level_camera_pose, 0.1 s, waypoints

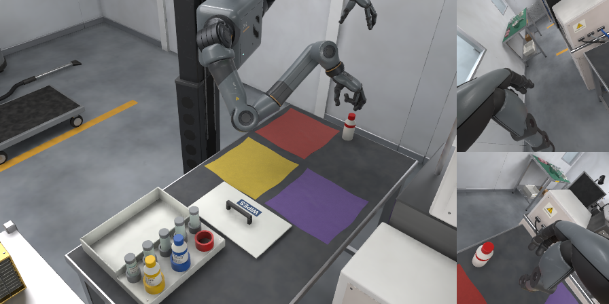R 426 832 1308, 0 100 -1, 94 -1 -35, 48, tips 17 15 123, 26 79 125, 6 79 125, -13 40 66. L 514 680 1673, -1 100 0, -91 -1 41, 96, tips 17 13 122, 29 -106 123, 6 -107 125, -18 -107 121. Base. Camera 1039, 0 63 78, 100 0 0
R606708577500600499594499465048t500500500i500500500m500500500r500500500 L629670668499600500409499541096t500500500i500500500m500500500r500500500 B500500500

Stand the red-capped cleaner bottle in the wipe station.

R615711590500600500595500469048r500501499 L629670668500600500409500541096
